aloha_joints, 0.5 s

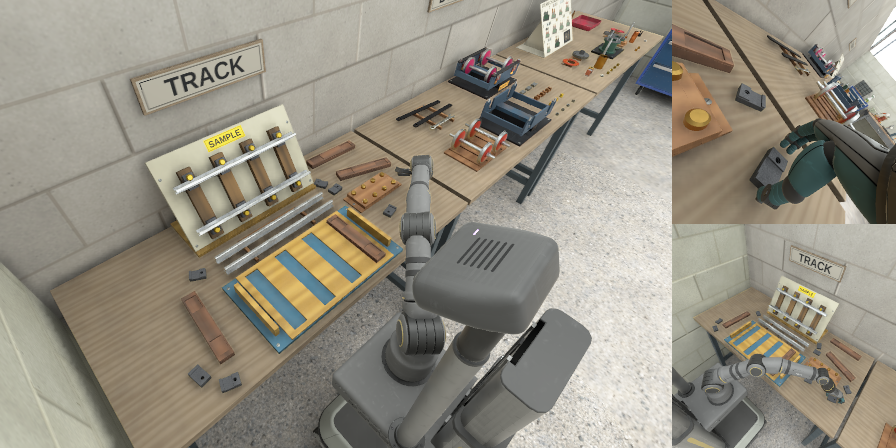R joints 41 54 -21 50 2 43 26, 441 -520 24, 1 -2 -100, 26 -97 2, 57, tips 13 5 104, 17 74 105, 3 74 105. Torso joints 419. Base. Camera -77 473 969, 46 -49 -74, -69 -72 4
[0.715, 0.940, -0.373, 0.872, 0.028, 0.748, 0.447, 0.71, 0.013, 0.005, 0.104, 0.017, 0.074, 0.105, 0.003, 0.074, 0.105, 0.419, 0.000, 0.000, 0.000]

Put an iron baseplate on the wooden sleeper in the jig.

[0.716, 0.943, -0.366, 0.902, 0.031, 0.713, 0.435, 0.71, 0.013, 0.005, 0.105, 0.017, 0.074, 0.105, 0.003, 0.075, 0.105, 0.419, 0.000, 0.000, 0.000]
